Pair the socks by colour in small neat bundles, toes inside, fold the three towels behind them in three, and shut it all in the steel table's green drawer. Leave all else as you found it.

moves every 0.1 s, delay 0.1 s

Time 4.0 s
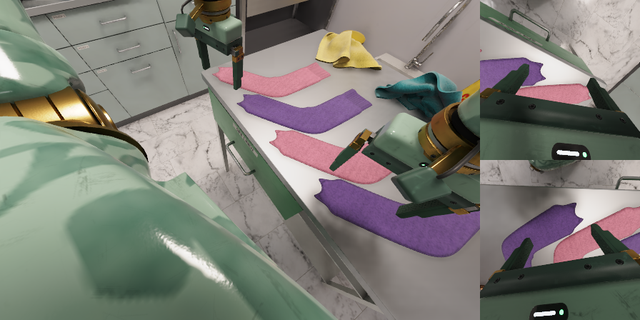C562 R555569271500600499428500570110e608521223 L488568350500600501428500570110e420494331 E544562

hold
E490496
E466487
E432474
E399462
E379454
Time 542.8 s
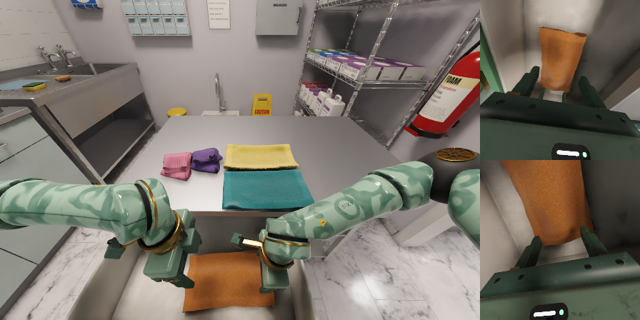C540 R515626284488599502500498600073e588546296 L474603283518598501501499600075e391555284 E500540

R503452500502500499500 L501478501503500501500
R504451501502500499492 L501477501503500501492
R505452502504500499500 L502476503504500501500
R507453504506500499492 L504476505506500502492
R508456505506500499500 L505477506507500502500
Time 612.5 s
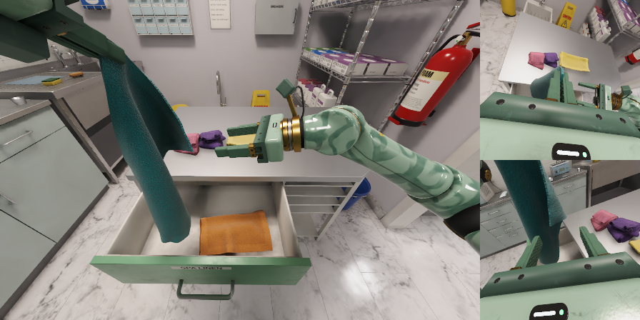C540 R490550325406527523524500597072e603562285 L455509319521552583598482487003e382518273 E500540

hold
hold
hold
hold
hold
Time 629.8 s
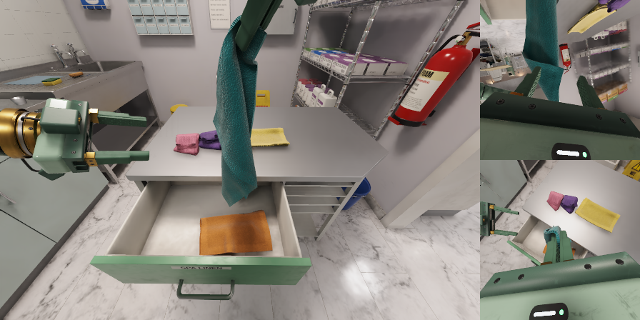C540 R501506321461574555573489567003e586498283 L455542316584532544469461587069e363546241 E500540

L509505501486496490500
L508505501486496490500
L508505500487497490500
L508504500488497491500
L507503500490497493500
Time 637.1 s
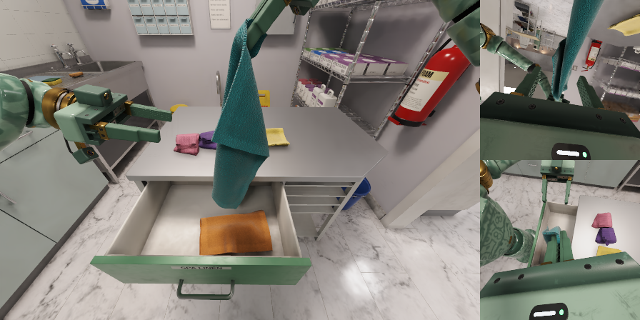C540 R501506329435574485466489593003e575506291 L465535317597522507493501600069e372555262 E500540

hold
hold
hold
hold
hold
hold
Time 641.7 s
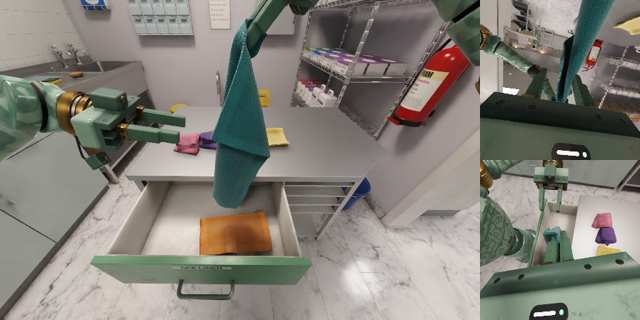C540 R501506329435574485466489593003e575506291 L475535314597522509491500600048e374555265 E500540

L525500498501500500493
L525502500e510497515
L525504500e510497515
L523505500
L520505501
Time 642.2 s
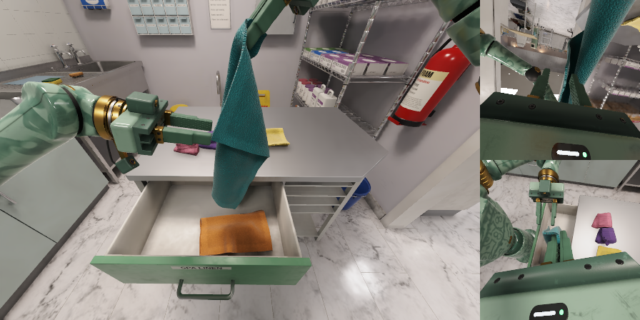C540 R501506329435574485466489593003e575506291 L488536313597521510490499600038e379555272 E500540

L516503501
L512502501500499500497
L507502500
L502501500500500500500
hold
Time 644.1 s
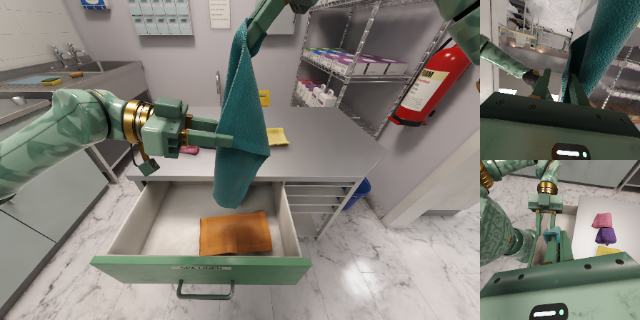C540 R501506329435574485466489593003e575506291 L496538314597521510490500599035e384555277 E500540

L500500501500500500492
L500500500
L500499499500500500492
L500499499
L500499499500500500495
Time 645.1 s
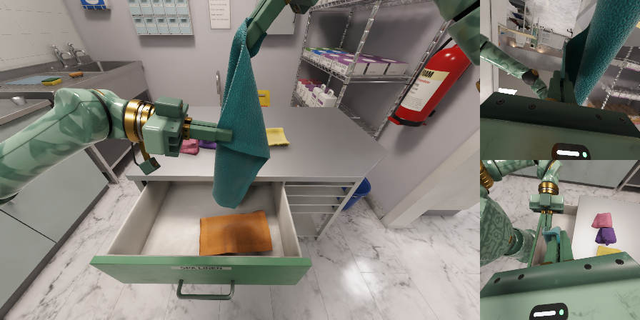C540 R501506329435574485466489593003e575506291 L496538315597521510490500599003e384556277 E500540

hold
hold
hold
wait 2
Le503507501
Le507516502
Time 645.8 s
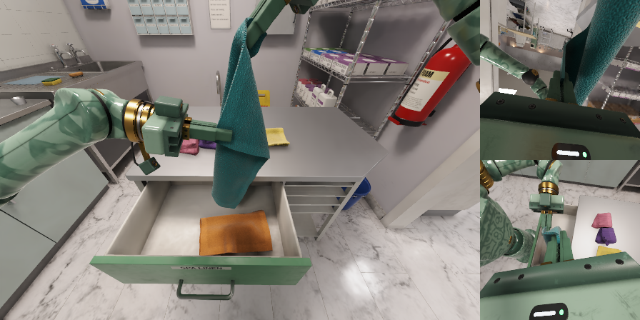C540 R501506329435574485466489593003e575506291 L496538314597521510490500599003e384555277 E500540

Le510521503
Le511521503
R502501499500500499500 L497498499500501502500e508512503
R504503498500502497500 L493497499500501505500e503500503
R507505497499503494500 L488495499500502509500e498487503
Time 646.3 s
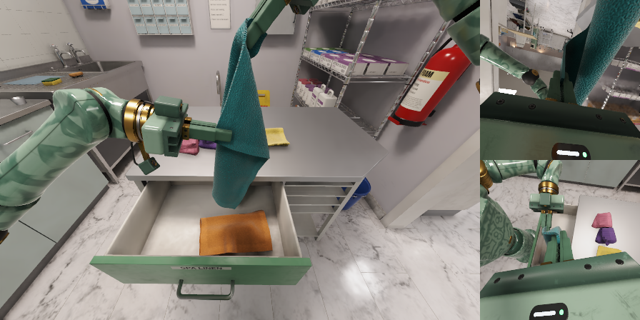C540 R501506329435574485466489593003e575506291 L495538314597522509490500600003e388564279 E500540

R509506497499504493500 L485494499500503512500
R509506497499504493500 L483493499500503513500
R509507497499504492500 L484494499499503513500
R509507497498504492500 L485494500499503513500
R509508497499504492500 L486494500499503513500
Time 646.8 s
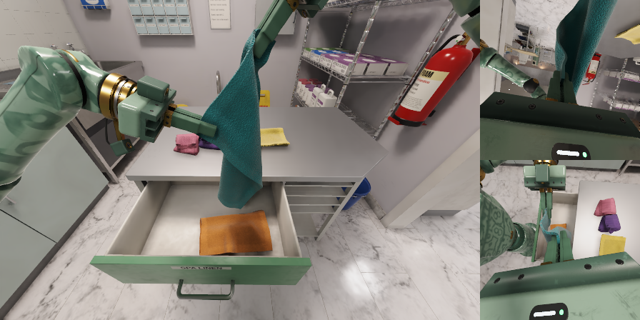C540 R505510328443581488471494596003e578505290 L488536314591541505495499600003e387554280 E500540

R509508497499504493500 L487495500499503513500
R508508497499505493500 L489495501499503513500
R508508498499505492500 L490495501500502513500
R507508498499504492500 L492496501500502513500
R507508497500504493500 L492496502500501513500
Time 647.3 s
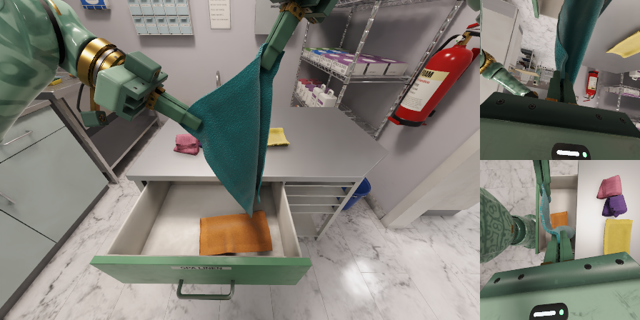C540 R510514327454588491479499598003e579503288 L481533315579561501499500600003e388542283 E500540

R507509497501504493500 L493496503500500513500
R507509497501504493500 L493496504500500513500
R507509497500505493500 L493496504500500513500
R507509498500505494500 L493496505500500513500
R507509498501504494500 L493496505500500513500
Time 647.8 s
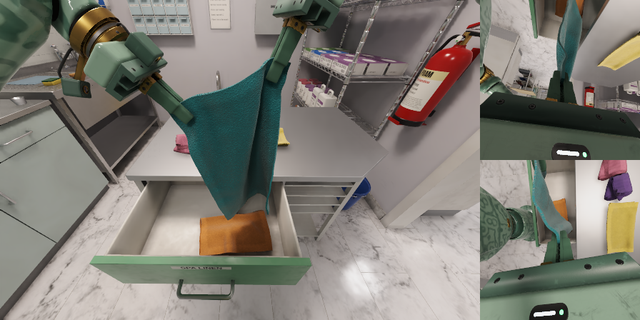C540 R513519326465593494486501599003e581502287 L477531317563578500500500600003e392530285 E500540

R506510498501504493500 L493496505501500513500
R506510497501504493500 L494496506501500513500
R505510497501504493500 L494496507500500514500
R506510498501505493500 L495496507500501513500
R505509498500504493500 L496497507500501512500
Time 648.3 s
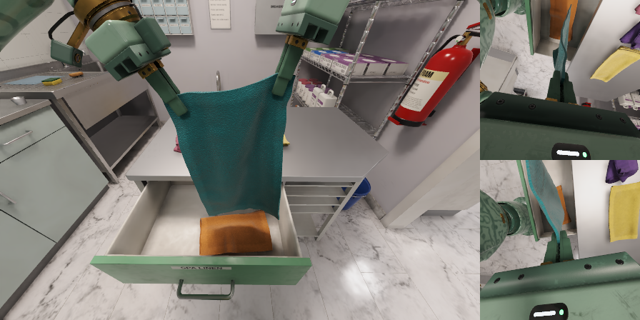C540 R517525325476597498494500600003e583501286 L474530321543590500500500600003e399519287 E500540

R504508497500504494500 L496498506500500511500
R503507498501503495500 L497499506501499509500
R503505498501502497500 L499500505502500507500e508489499
R502503499500501498500 L500500502501500504500e505490498
R501501499 Le503496500
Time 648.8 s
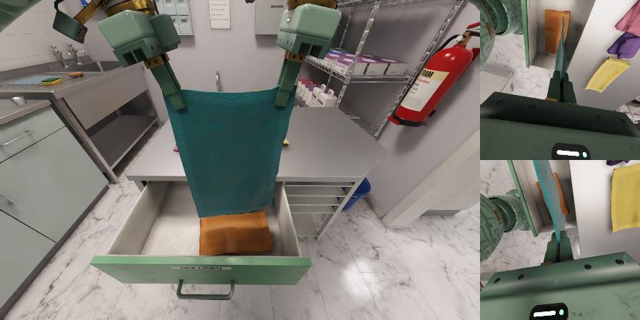C540 R519529325486599500499500600003e582501286 L472529324526597501500499600003e406511287 E500540

hold
hold
hold
hold
hold
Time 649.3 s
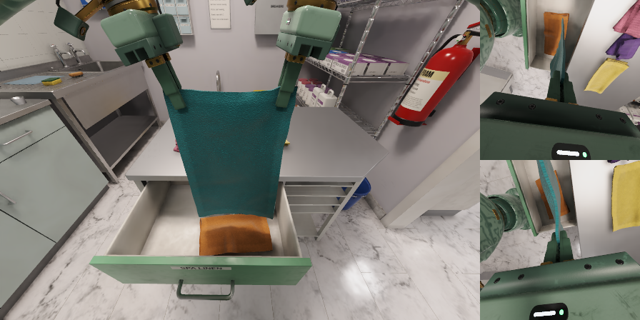C540 R519529324486599500500500600003e582500286 L472529324525597501499499600003e406510287 E500540

hold
hold
hold
hold
hold
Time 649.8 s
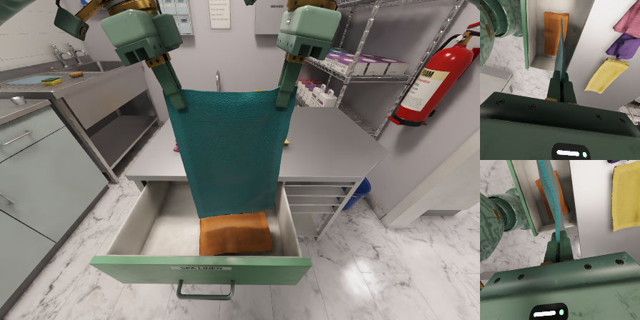C540 R519529324486599500500500600003e582500286 L472529324525597501499499600003e406510287 E500540

hold
hold
hold
hold
hold
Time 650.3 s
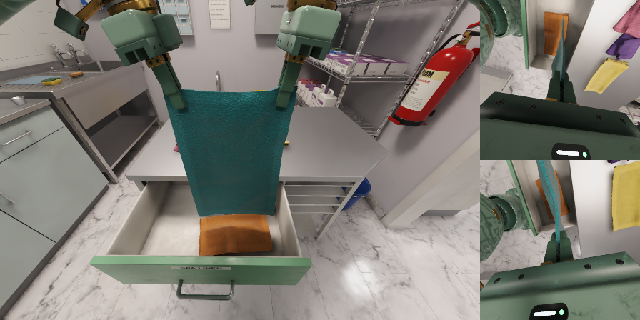C540 R519529324486599500500500600003e582500286 L472529324525597501499499600003e406510287 E500540

hold
hold
hold
hold
hold
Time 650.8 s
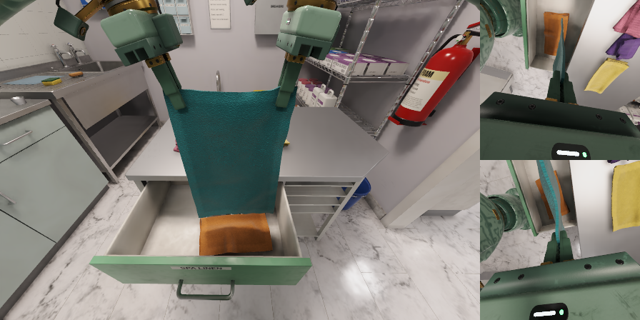C540 R519529324486599500500500600003e582500286 L472529324525597501499499600003e406510287 E500540

hold
hold
hold
hold
hold
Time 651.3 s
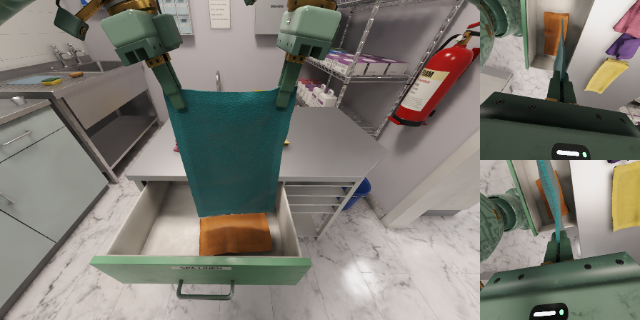C540 R519529324486599500500500600003e582500286 L472529324525597501499499600003e406510287 E500540

hold
hold
hold
R500502502501501500500 L499500501500501500500
R500504504 L499502503
R500506507502500500500 L499505505501501501500
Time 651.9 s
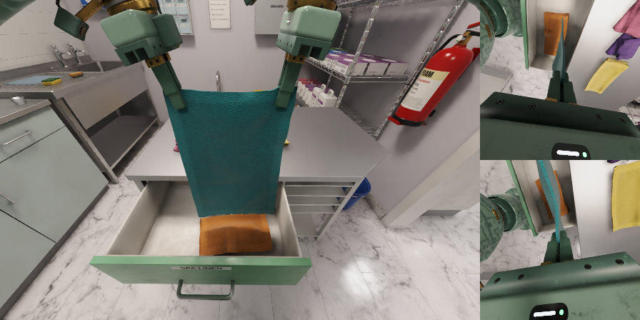C540 R519530325486599501500499600003e582501286 L472529325525597501500499600003e406510287 E500540

R500507509502500500500 L500507507502500501500
R500508509503500500500 L500508507503500500500
R500508509503501500500 L499508507
R500508510503501501500 L499508507502501500500
R501508510503500501500 L500507508503501500500
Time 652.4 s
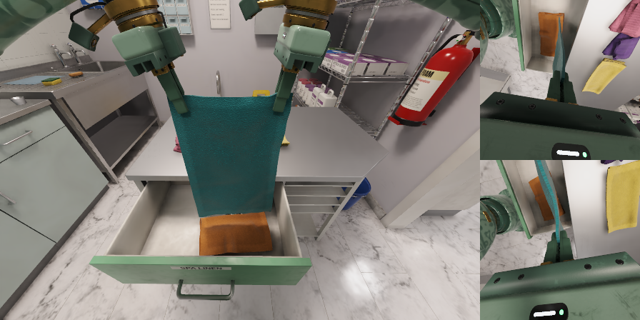C540 R519534329486599504500496600003e582503287 L472533328524597504500496600003e406513289 E500540

R501507509503500500500 L500507507
R500506507 L500506506502500501500
R500505506502501500500 L499505504502500501500
R500504505 L500504503
hold
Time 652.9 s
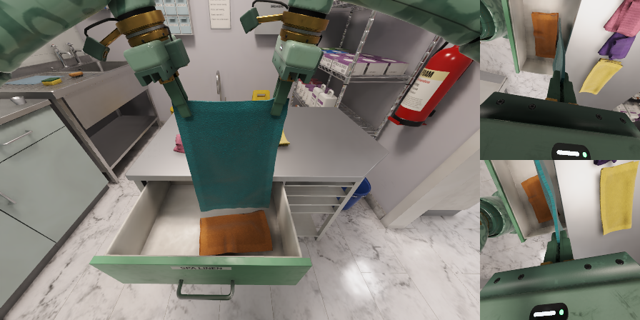C540 R519538334486599508501492600003e583506289 L472537332524597507501493600003e407516290 E500540

L500500500
hold
hold
hold
hold
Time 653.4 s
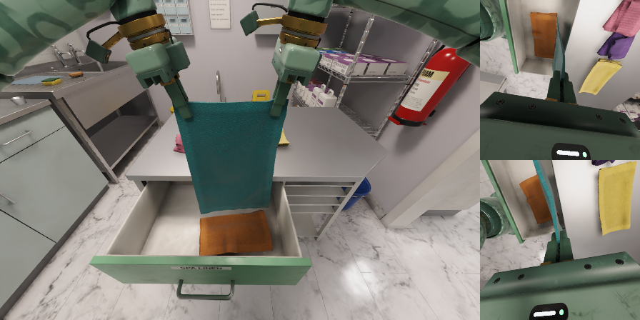C540 R519538335486599509501491600003e582506289 L472537333524597507501492600003e407516290 E500540

hold
hold
hold
hold
hold
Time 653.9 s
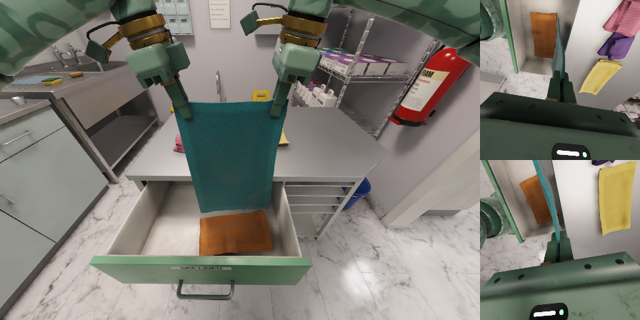C540 R519538335486599509501491600003e582506289 L472537333524597507501492600003e407516290 E500540

hold
hold
hold
hold
hold
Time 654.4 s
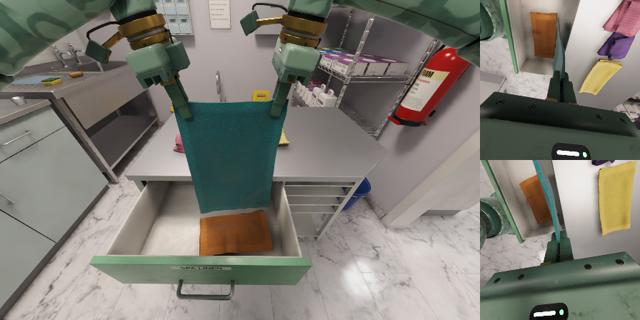C540 R519538335486599509501491600003e582506289 L472537333524597507501492600003e407516290 E500540

hold
hold
R501501497 L500501497
R501504495 L500504495
R500506492 L501506493501500499500
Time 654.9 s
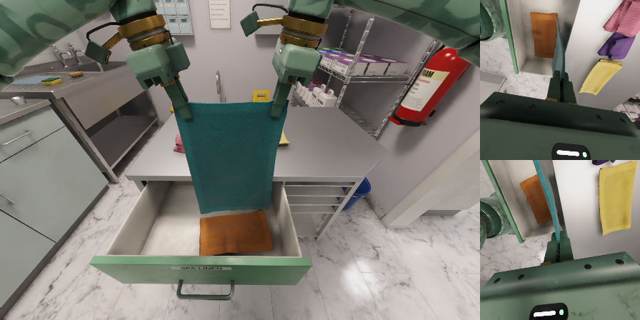C540 R519539334486599509501491600003e583506289 L472538332524597507501492600003e406517290 E500540

R500507491500499500500 L501508491
R500507490 L500508490
R500508490 L500508490
R500508490 L500508490
R500508490 L501508490
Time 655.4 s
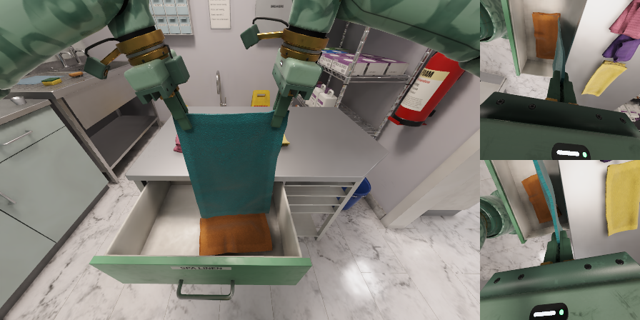C540 R519543330486599509500491600003e586509289 L472542328524597508501491600003e403519289 E500540

R500508490 L500508491
R501508490 L500508490501500500500
R501508491 L500508490
R500508491 L500508490
R500508490 L500509490
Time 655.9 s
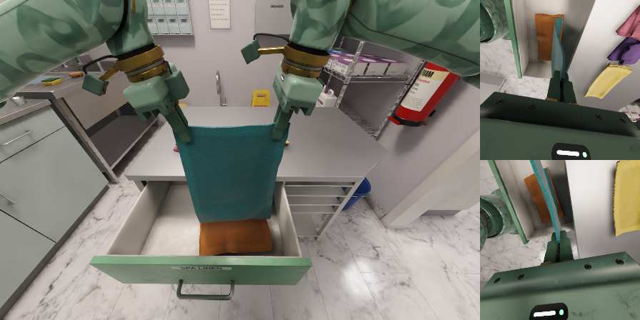C540 R519548325486599509500491600003e590511289 L472547323524597509500491600003e399522288 E500540

R500508490 L500509491
R500508491 L500507491
R500507492 L500506492
R500505493 L500505493
R500504495 L500504495
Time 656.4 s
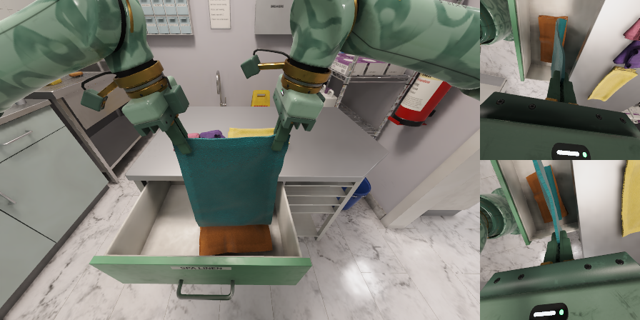C540 R519552321486599509500491600003e592514289 L472551319524597509500491600003e397525287 E500540

L500502497500500500500
hold
hold
hold
hold
